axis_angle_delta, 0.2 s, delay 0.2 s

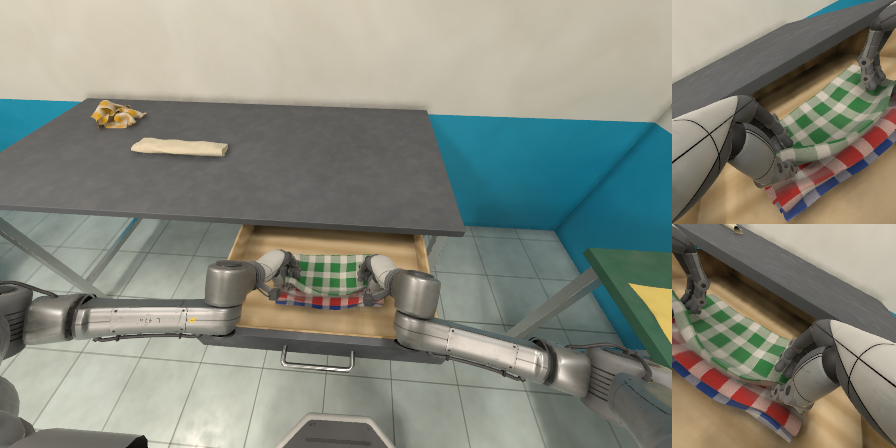R 503 -54 735, 7 24 -97, 98 18 11, 19, tips 16 33 135, 25 68 136, 6 69 136, -11 69 131. L 504 146 736, 6 -24 -97, -97 20 -11, 20, tips 16 -33 134, 25 -69 135, 6 -69 135, -12 -70 131. Base. Head 3 48. Camera 133 5 1387, 67 4 -74, 5 -100 0

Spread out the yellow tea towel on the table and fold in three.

right position: -0.4 0.0 0.5; gripper: 2.9; thumb: -0.1 -0.6 0.0; index: 0.0 0.6 0.0; middle: 0.0 0.6 0.0; ring: 0.0 0.6 0.0
left position: -0.4 0.0 0.5; gripper: 3.3; thumb: -0.1 0.8 0.0; index: 0.0 -0.7 0.0; middle: 0.0 -0.7 0.0; ring: 0.0 -0.7 0.0
base: 0.0 0.0 0.0
